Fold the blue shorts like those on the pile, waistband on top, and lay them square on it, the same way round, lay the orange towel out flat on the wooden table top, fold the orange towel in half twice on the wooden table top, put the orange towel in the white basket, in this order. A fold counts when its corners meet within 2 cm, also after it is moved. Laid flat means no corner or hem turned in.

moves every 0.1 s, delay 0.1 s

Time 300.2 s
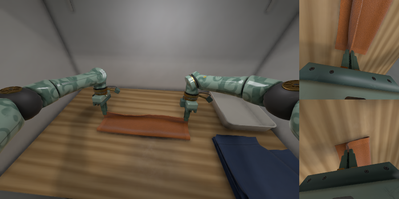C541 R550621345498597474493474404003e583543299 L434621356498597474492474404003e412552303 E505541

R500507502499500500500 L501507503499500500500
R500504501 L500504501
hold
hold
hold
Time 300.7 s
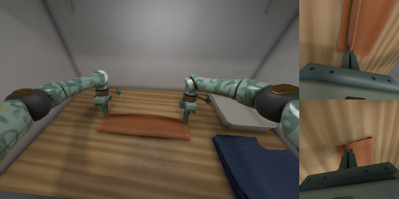C541 R550625346498596472493472404003e581545300 L434624357498596472492472404003e416554304 E505541

hold
hold
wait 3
R500496498 L500496498501500500500
R500491496501500500500 L500491496
R500488495503500500500 L500488494502500500500
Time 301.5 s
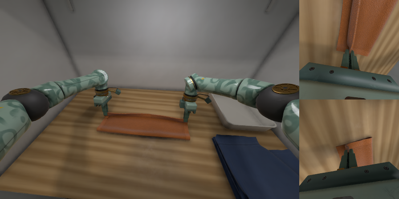C541 R550624345498596473493473404003e581545299 L434623356498596473493473404003e415553304 E505541

R500487493503500500500 L500487493502500499500
R499485492502500500500 L499486492503500499500
R499484491503500500500 L499484490503500499500e481486493
R499483489504500500500 L499484489503500500500
R499484488503500500500 L500483488503500500500
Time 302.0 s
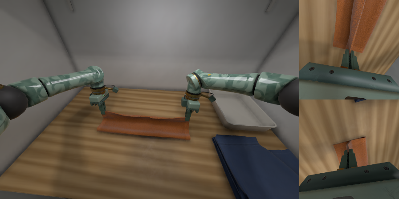C541 R550616342499598479493479402003e589538297 L434616353498598479492479403003e405548301 E505541

R499485488503500500500 L499484487503500499500
R499485487503500500500 L498485487503500499500
R499485486504500499500 L498485486504500499500
R499486485504500499500 L499486485504500500500
R499487485503500500500 L499487485503500500500
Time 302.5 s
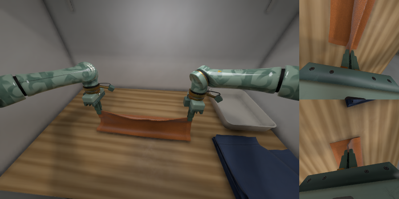C541 R550608335499599486493486401003e597531293 L433608346499599486492486401003e395542295 E505541

R499489486503500500500 L499489486503500499500
R499490487503500500500 L498490487503500499500
R498491487502500500500 L498491487502500500500
R499493489502500499500 L499493489502500500500
R500495491 L500495492
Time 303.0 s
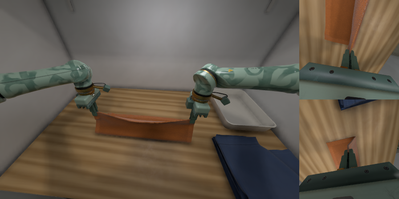C541 R549603328499600491493491401003e603527289 L433603339499600491492491401003e388539289 E505541

R500499497 L500499497
R500502502 L500503501
R500505505 L501505505499500500500
R501506506499500500500 L501505507
R501507507 L500506507499500500500
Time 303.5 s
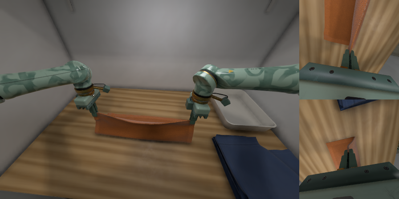C541 R549604328500600491493491401003e604527289 L433603339499600491492491401003e387539288 E505541

R501508508499500501500 L501508507499500500500
R501508508499500501500 L501509508499500500500
R501509508498500500500 L501509509499500501500
R501509509498500500500 L501509509498500501500
R501510510498500500500 L501510510498500500500
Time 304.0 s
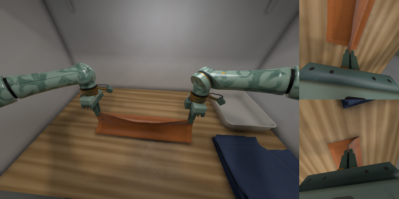C541 R550608332499599488493488401003e601530291 L433608343499599488492488401003e391542292 E505541

R501511510498500500500 L501510510498500500500
R501510510498500500500 L501510510498500500500
R501511510498500500500 L501511510498500500500
R501511510498500500500 L501511510498500501500
R501511510497500500500 L501511510497500501500
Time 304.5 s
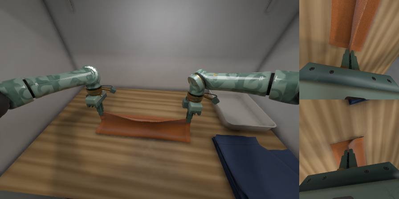C541 R550615338499599483493483402003e595535295 L434614349499599483492483402003e398546297 E505541

R501511509497500501500 L501511509497500500500
R501511509498500501500 L500511509498500500500
R500510508498500500500 L500511508498500501500
R500511507497500500500 L501510508498500501500
R501511507 L501510507498500500500
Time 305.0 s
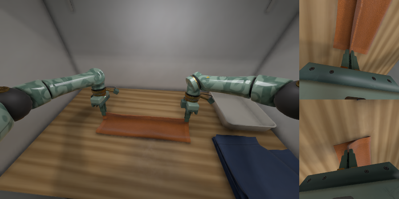C541 R550621343498597478493478403003e588540298 L434621354498597478493478403003e407550301 E505541

R501510506498500500500 L501510506498500500500
R501509505498500500500 L500509505498500501500
R500509504498500500500 L500509505
R500508504 L501508504499500500500
R500506503499500500500 L501507503499500500500
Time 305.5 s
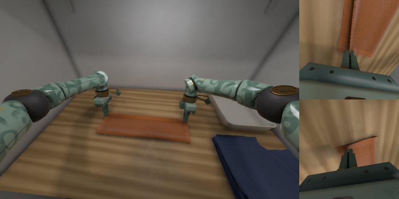C541 R550627346498597474493474404003e581546299 L434626358498597474493474404003e415554304 E505541

R500505502499500500500 L500505502499500500500
R500503501499500500500 L500502501
hold
hold
hold
R501502501 L500502501499500500500
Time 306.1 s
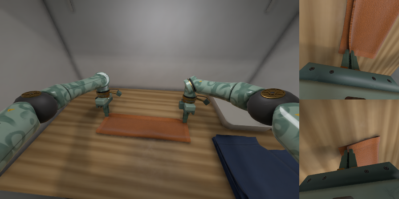C541 R550629347498596473493472404003e578549300 L434628358498596473493473404003e419556305 E505541

R502504503500500500510 L500504502500500500510
R501503503502500500507 L500503503502500500507
R500500503504500500513 L500500503504500500506
R501499504506500499500 L500499503505500500500
R501499504506500499511 L500499504506500499518
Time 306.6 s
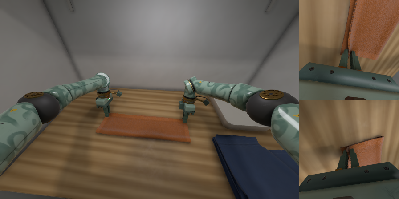C541 R551630349498597475493475403017e578549300 L434629360498597475493475403010e420557305 E505541

R501499505506500500500 L501499505506500499500
R500498506505500500506 L501498506505500500506
R500497506505500499500 L501497506505500500500e495494500
R501495506505500499500 L500495506505500499500
R501491505504501500500 L500491505505500499500
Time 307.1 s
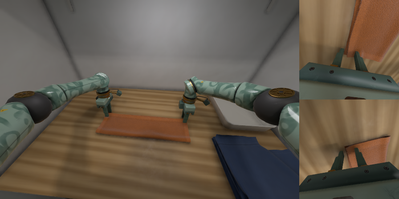C541 R551629352499599486493486401034e581548299 L435629363498599485493485401034e415555304 E505541

R500487504504500500500 L501487504504500499503
R501488501503500500500 L499487501503500500500
R502489500502500500503 L497488499502500500500
R502489499502500500500 L496488497502500500500
R502487498 L496487497
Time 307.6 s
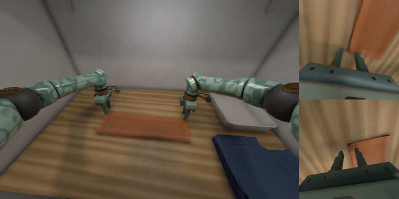C541 R552624354499600492492492401037e585543299 L434623365499600492492492401037e410551303 E505541

R503486496502500500500 L495486496502500500500
R503487496 L494486495502500499503
R504487496502500500500 L493487495502499499500
R504488495502500499503e508487496 L492489495502499500500
R505489494502498499500 L491489494502498500500
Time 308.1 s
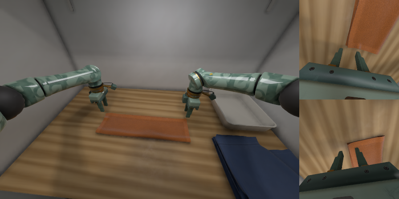C541 R553618353499600495492495400037e590538297 L432617363500600496493496400040e403547300 E505541

R505489493502497500500 L490489493502497500500
R505490493502496500500 L490491492502497500500
R506490492503496500503 L490492491502496500503
R505491491503496500500 L489493491502496500500
R505493490502497500500 L489494492502497500500
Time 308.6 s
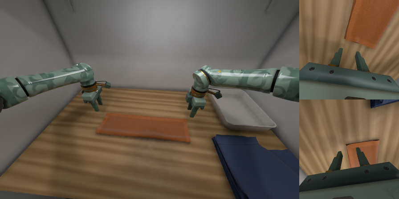C541 R556612350500600499497499400043e597532293 L427612360500600500497500400040e395544294 E505541

R505494491502497500500 L490495492502498499500
R504495492 L492496493501498499500
R502497494500499500500 L495498496
R501499498
hold
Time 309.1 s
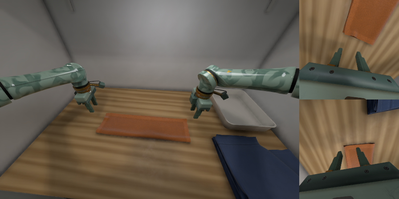C541 R558609345500600503502503400043e602530290 L421609356500600503503503400043e389543290 E505541

hold
R501499499500497500500 L501499498500497500500
R503498498501495499500 L502499498500495500500
R504497498501494499500 L502499498500493499500
R504497498500493500503 L502500498500492499500
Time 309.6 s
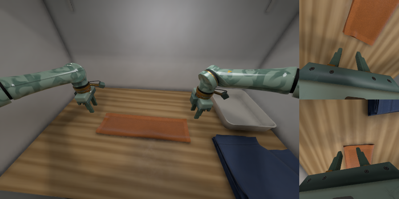C541 R559609345500600504507503400043e603530290 L422609355500600503507503400043e389543290 E505541

R505498497500492500500 L502500497499491499500
R505497497500491499500 L503500497499490498503
R506497497500490499500 L503501497499489498500
R506497497500490499500 L502501497499489498500
R507496497501490499500 L503501497499488498500
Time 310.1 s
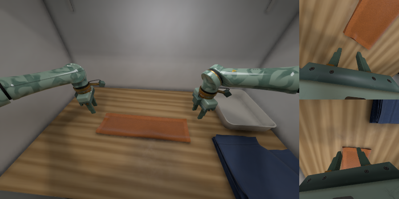C541 R562608344500600504522503403046e605528288 L423610354502600502524501403046e389543290 E505541

R507496497501489499500 L504502497499487498500
R507496496500488499500 L504502496499487498500e500496500
R507496496500488499503 L503503496499487498500
R507496496500487499500 L503503497499486498500
R507496496500487499500 L504504497499485498500
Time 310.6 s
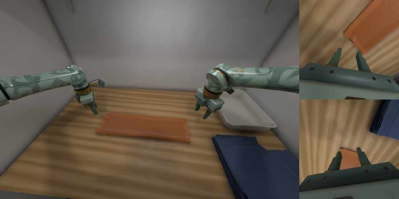C541 R566606342501600505543504410049e608527286 L425611353506600501547499412046e389542289 E505541

R508495497501487499500 L504504497499485498500
R508496496501486499500 L504505496499485498500
R508496496500486499500 L504505496499485497500
R508495496500487499500 L503505497499485497500
R508495496500487499500 L503506497498485498500
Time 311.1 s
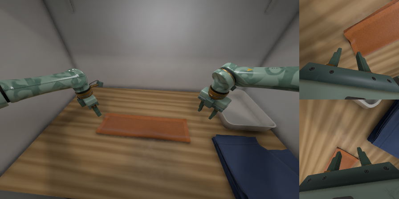C541 R570604341501600506565503424049e611525283 L427614351509600502570495429046e388543289 E505541

R508496496500486499503 L504506497498485498500
R508496497501486499500 L504506497499485497500
R507496497501487499500 L503506497499486498500
R507496496500488499500 L503507497499486498500
R508496496500488499500 L503507497499486498500
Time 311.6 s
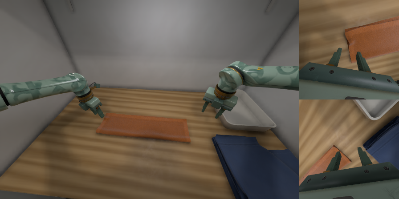C541 R574602339501600507582503443052e614524280 L429618350513599502587490452046e387544288 E505541

R507496496500488499500 L503508497500488498500
R506496497501488499500 L503509497500490498500
R506496497501489499500 L502511498500492499500
R506496497500490499503 L502512498500492499500
R506497497500491499500 L502513498500492499500
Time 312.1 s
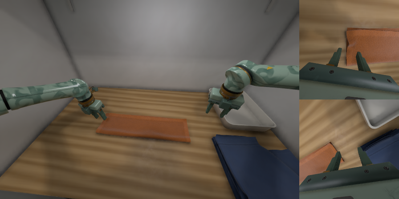C541 R578600338501600508593502463052e617522276 L430623349515599505595487472046e387546287 E505541

R505497497500491499500 L501512498500493499500e501502501
R505497497500492499500 L501511498500494499500
R504498498500493499500 L502510499500494499500
R504498498500494499500 L502510498499494499500
R503498498500495500500 L501508498500496499500
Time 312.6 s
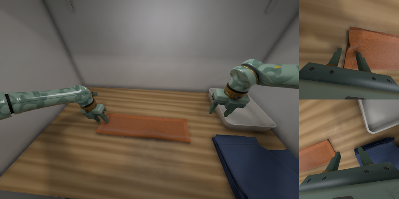C541 R581599336502600508598500479055e619522274 L431630348516598507598485485046e387548288 E505541

R502498499500497500500 L500504499500498500500
R500499500
hold
hold
hold
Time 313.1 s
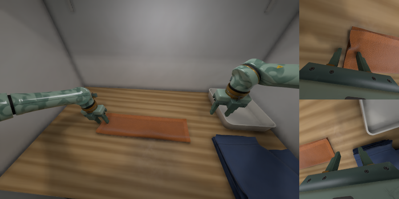C541 R582598336501600508599500484055e619521274 L431631348516599507598485489046e387548288 E505541

hold
L501503499500500499497
L502503499500500499493
L503503498
L504502498500500499496
L505502498
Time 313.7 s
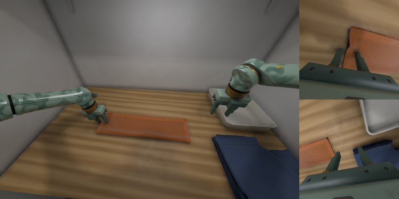C541 R582598336502600508599500483055e619521274 L432631348516599507598485489039e388548288 E505541

L505502499499501499495
L505501499
L504501499500500499494
L504501499
L502500499500500500497
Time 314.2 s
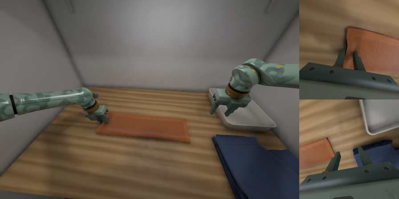C541 R582598336502600508599500483055e619521274 L433631348516598507598485489025e388549288 E505541

L502500500
L502500500500500500495
L502500499
L501500499500500500497
L501500499
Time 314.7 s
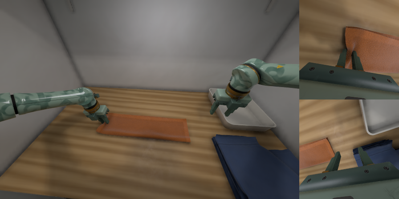C541 R582598336502600508599500483055e619521274 L435631348517598507598484489016e388549289 E505541

L502500500500500500495
L502500500
L502500499500500500496
L502500499
L502500499500500501494
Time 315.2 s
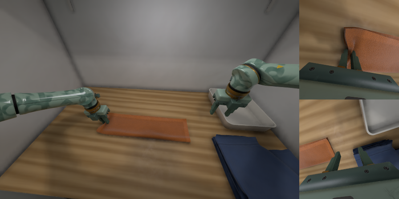C541 R582598336502600508599500483055e619521274 L436631348517598507598484489011e389549289 E505541

L501499500
L500499500500501500495
L500498500501501500495
hold
hold
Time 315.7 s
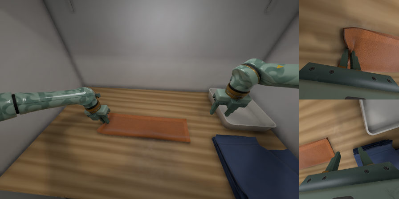C541 R582598336502600508599500483055e619521274 L437630348517598507598484489009e389548289 E505541

hold
L500494499
L500489499
L501486500
L502484500
